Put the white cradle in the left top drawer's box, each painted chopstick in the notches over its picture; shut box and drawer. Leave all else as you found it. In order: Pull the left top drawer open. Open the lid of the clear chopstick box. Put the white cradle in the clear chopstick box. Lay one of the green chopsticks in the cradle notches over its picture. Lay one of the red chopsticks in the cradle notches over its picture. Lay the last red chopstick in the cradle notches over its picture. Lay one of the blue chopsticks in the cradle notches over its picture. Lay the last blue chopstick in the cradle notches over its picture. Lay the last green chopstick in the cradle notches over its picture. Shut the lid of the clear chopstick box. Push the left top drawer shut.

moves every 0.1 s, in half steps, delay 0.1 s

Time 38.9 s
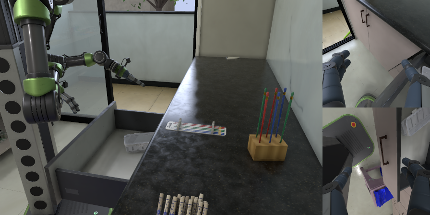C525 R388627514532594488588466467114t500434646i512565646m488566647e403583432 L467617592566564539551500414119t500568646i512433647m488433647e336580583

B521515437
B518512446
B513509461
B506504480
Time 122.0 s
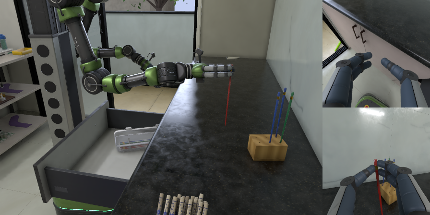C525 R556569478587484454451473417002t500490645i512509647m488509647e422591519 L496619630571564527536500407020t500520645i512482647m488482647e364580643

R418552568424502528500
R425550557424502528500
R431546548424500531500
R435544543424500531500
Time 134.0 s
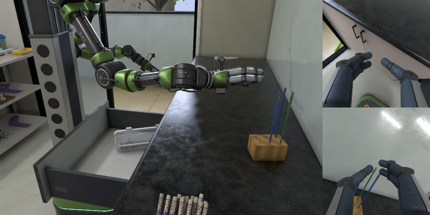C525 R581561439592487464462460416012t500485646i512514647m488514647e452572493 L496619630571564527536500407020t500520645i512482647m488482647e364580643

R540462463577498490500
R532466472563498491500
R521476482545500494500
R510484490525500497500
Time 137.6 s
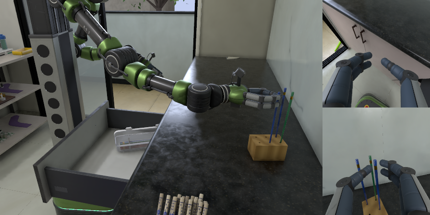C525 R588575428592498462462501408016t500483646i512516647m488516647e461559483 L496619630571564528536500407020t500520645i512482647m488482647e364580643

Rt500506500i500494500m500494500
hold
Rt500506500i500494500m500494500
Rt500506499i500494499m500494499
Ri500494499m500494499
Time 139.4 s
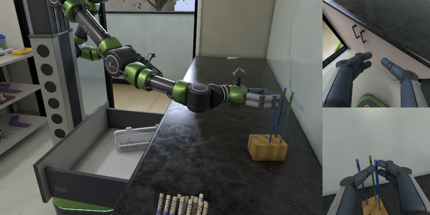C525 R588574428592498462462501408002t500490645i512510647m488510647e461559483 L496619630571564528536500407020t500520645i512482647m488482647e364580643

R495414504
R492392506496500498500
R475402521478500501500i500492497m500493497
R458432538456500505500
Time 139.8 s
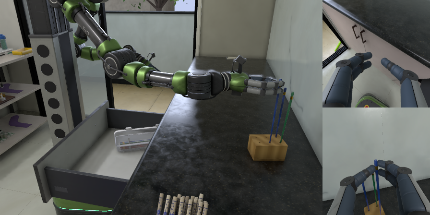C525 R586559429592496462462496408002t500491645i512510647m488509646e459562485 L496619630571564528536500407020t500520645i512482647m488482647e364580643

R441480555437500509500
R431516568425500510500
R426538574421500511500
R422544577419500512500
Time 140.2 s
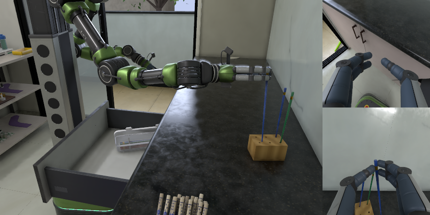C525 R577560438593488465463463415002t500491645i512510647m488509646e450574493 L496619630571564528536500407020t500520645i512482647m488482647e364580643

R421546578419500515500
R421546578420500519500
R424548578421498521500
R425548577421498524500
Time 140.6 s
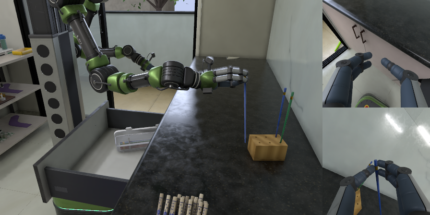C525 R563568453595483473470422445002t500491645i512510647m488509646e437584503 L496619630571564528536500407020t500520645i512482647m488482647e364580643

R427548573422498525500
R428548570423496527500
R428548568424496528500
R429548565425494530500
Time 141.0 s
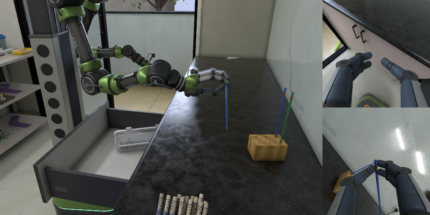C525 R553576463597486481482404478002t500491645i512510647m488509646e425590513 L496619630571564528536500407020t500520645i512482647m488482647e364580643

R430546564424494531500
R431544561425492533500
R429542559425490533500
R429542559426490534500
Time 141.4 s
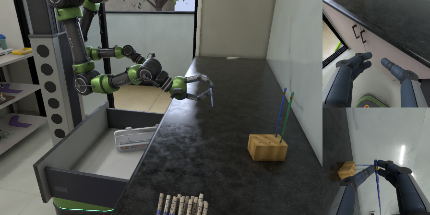C525 R542584473599498488500402520002t500491645i512510647m488509646e413592521 L496619630571565527536500407020t500520645i512482647m488482647e364580643

R429542559429486535500
R428540558429484535500
R428538558430480536500
R428538558430478536500
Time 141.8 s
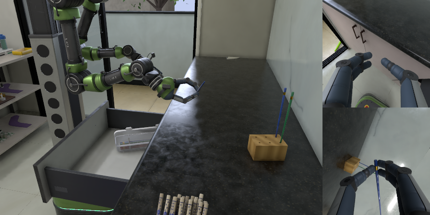C525 R531591483599515495515420558002t500491645i512510647m488509646e401593527 L496619630571564527536500407020t500520645i512482647m488482647e364580643

R428536558431474538500
R427536559434472538500
R425536560437468539500
R422538562440466539500
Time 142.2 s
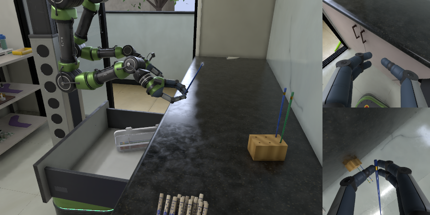C525 R519598493594535500518452586002t500491645i512510647m488509646e389592530 L496619630571564527536500407020t500520645i512482647m488482647e364580643

R419540562441462541500
R416542562444460541500
R412544559448456543500
R409546559450452544500
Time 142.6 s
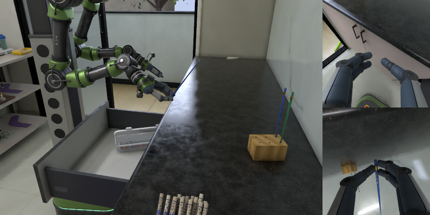C525 R505605503582557505505485599002t500491645i512510647m488509646e377589530 L495619630571564527536500407020t500520645i512482647m488482647e364580643

R404550558455450548500
R398552557458448548500
R393560556466448552500
R386568554473448555500
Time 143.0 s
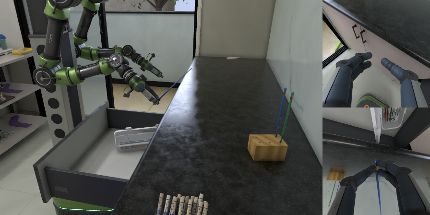C525 R486616514558581509473508596002t500491645i512510647m488509646e365585528 L495619630571564527536500407020t500520645i512482647m488482647e364580643

R379580552484450559500
R375592547492456563500
R374604541504472566500
R379610534514488569500
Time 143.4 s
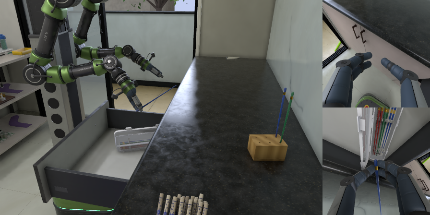C525 R465631521524596515452498587002t500491645i512510647m488509646e357581525 L495619630571564527536500407020t500520645i512482647m488482647e364580643

R389610527522510568500
R404606521524526567500
R426600517522538563500
R452594515518542559500
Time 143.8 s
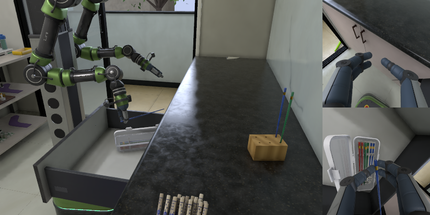C525 R449649525491596527470471591002t500491645i512510647m488509646e361583526 L495619630571564527536500407020t500520645i512482647m488482647e364580643

R486578515512532543500
R514562512506520528500
R520538507
R515518504499502506500
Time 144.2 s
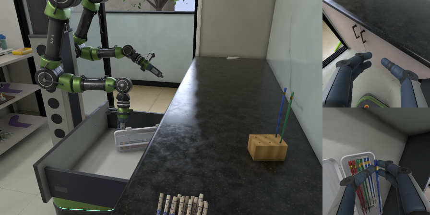C525 R449658527480592533485464592002t500491645i512510647m488509646e373588527 L496619630571564527536500407020t500520645i512482647m488482647e364580643

hold
Rt500507497m500492497
hold
hold
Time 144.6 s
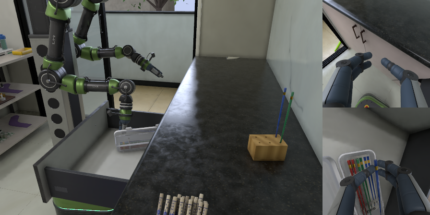C525 R450659527479592532486465592002t500490645i512509647m488509646e374588527 L495619630571564527536500407020t500520645i512482647m488482647e364580643

hold
hold
R500502497
R500504497
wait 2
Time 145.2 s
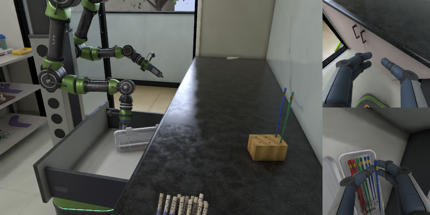C525 R450659527479592532485465592002t500490645i512509647m488509646e374589527 L495619630571564527536500407020t500520645i512482647m488482647e364580643

hold
R500512500500500503500
R500526500500498503500
R500536500
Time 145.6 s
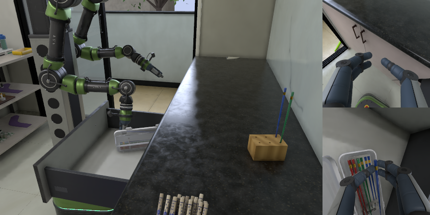C525 R450661527478592532486465592002t500490645i512509647m488509646e375589527 L495619630571564527536500407020t500520645i512482647m488482647e364580643

R500534500
R500524500
hold
hold
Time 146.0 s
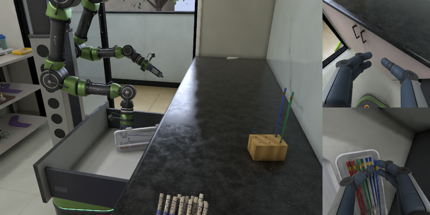C525 R450665527477592532485464592002t500490645i512509647m488509646e376589527 L495619630571564527536500407020t500520645i512482647m488482647e364580643

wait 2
Rt500504499i500496499m500496499
Rt500499500i500499500m500499500
Rt500498500i500501500m500501500
Rt500498500i500503500m500503500
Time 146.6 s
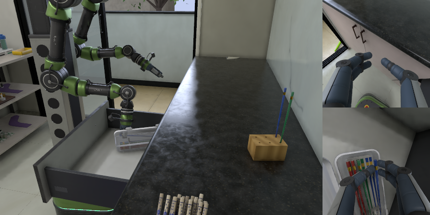C525 R450666527478592532485465592004t500488646i512510647m488510647e376589527 L495619630571564527536500407020t500520645i512482647m488482647e364580643

Rt500497500i500504500m500504500
hold
hold
hold
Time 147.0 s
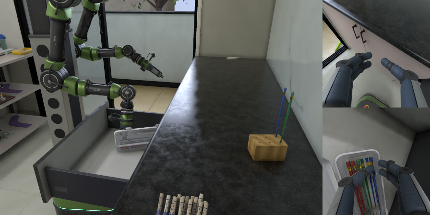C525 R450665527478592532485465592011t500485646i512514647m488513647e376589527 L495619630571564527536500407020t500520645i512482647m488482647e364580643

R502488499
R502468496m500501500
R512438493502506499500
R523410491503514498500
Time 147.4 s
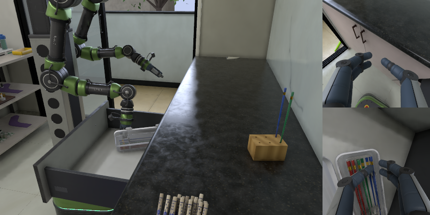C525 R450663526478592532485465592011t500485646i512514647m488514647e375589527 L495619630571564527536500407020t500520645i512482647m488482647e364580643

R545394490507532490500
R564394493514552482500
R581402492518568477500
R591408488523578473500
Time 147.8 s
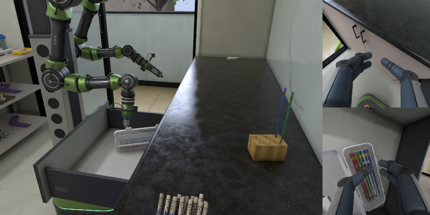C525 R460645525494591541505459591012t500485646i512514647m488514647e379590530 L495619630571564527536500407020t500520645i512482647m488482647e364580643

R598410478525580474500
R602410467527580473500
R608412458529578469500
R614414446531576465500
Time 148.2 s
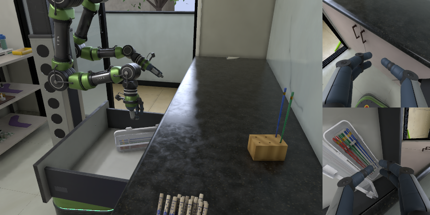C525 R475632522524584548532446578012t500485646i512514647m488514647e387592531 L495619630571564527536500407020t500520645i512482647m488482647e364580643

R621416438534572462500
R627418429536566461500
R630422424538560460500
R632426420539554459500
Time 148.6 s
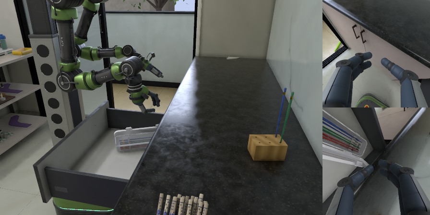C525 R496618512560566546545425549012t500485646i512514647m488514647e397593529 L495619630571564527536500407020t500520645i512482647m488482647e364580643

R633428417542552456500
R631428414545550457500
R629428413549548459500
R627426412554546463500
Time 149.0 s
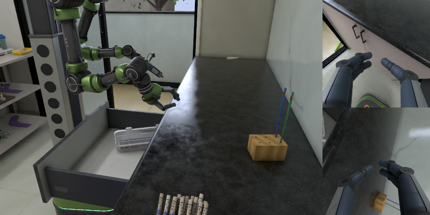C525 R518605498584539537535408517012t500485646i512514647m488514647e409593523 L496619630571564527536500407020t500520645i512482647m488482647e364580643

R627424412560546466500
R625424411566544469500
R624422412570542474500
R622422413575540477500
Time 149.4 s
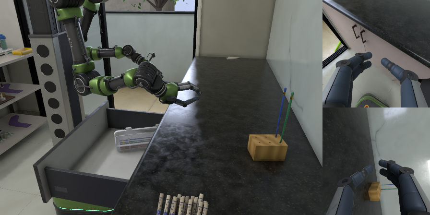C525 R542591481598508520514405472012t500485646i512514647m488514647e422590513 L496619630571564527536500407020t500520645i512482647m488482647e364580643

R620420417579538482500
R620420417581536485500
R620420420582534490500
R620420420583532491500
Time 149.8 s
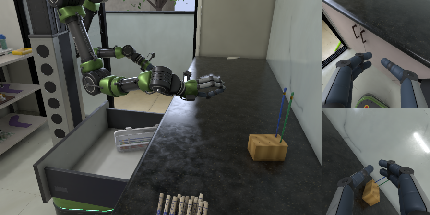C525 R560579468600495502498423437012t500485646i512514647m488514647e436584503 L496619630571565527536500407020t500520645i512482647m488482647e364580643

R618420421583530491500
R615420420584530493500
R612422423582530494500
R604424426581528495500
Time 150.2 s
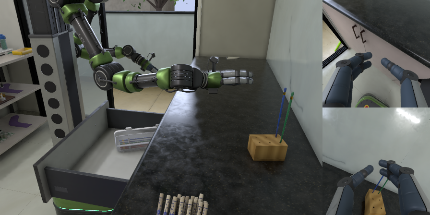C525 R581565452598496480479465408012t500485646i512514647m488514647e452573494 L496619630571564527536500407020t500520645i512482647m488482647e364580643

R590432437572524497500
R571444451558520497500
R548462470539514499500
R525480487522508499500
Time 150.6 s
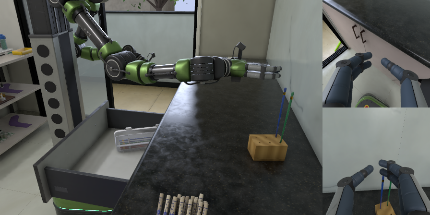C525 R594556442595504468468500405012t500485646i512514647m488514647e463562489 L496619630571564528536500407020t500520645i512482647m488482647e364580643

R508490497
hold
hold
hold
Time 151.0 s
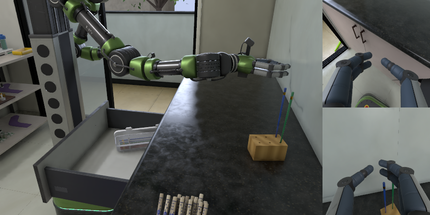C525 R596555441594505467466504406012t500485646i512514647m488514647e464560489 L496619630571564528536500407020t500520645i512482647m488482647e364580643

hold
hold
R498496504
R496496505
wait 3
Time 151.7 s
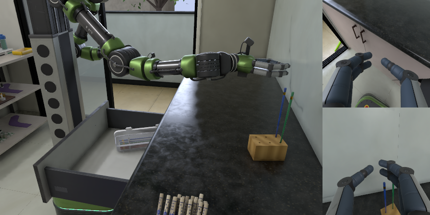C525 R596555442594505467466504406012t500485646i512514647m488514647e464561489 L496619630571564527536500407020t500520645i512482647m488482647e364580643

R496480498
R493462488
R483456460
R474462437
R470474425
